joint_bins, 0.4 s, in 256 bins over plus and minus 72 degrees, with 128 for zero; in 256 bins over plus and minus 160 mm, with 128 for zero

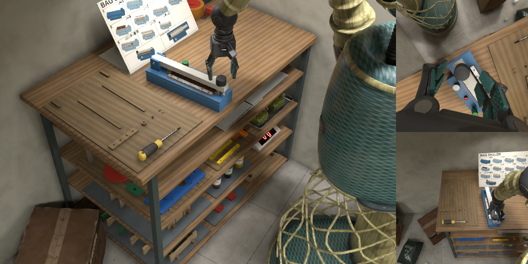R joints 161 -7 -17 137 24 -29 49, 494 -313 153, 0 0 -100, 99 10 0, 71. Torso joints 581. Base. Camera 601 1131 1276, -1 -71 -70, -100 1 0

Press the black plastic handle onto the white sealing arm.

137 123 125 124 125 113 130 159 128 128 128 128
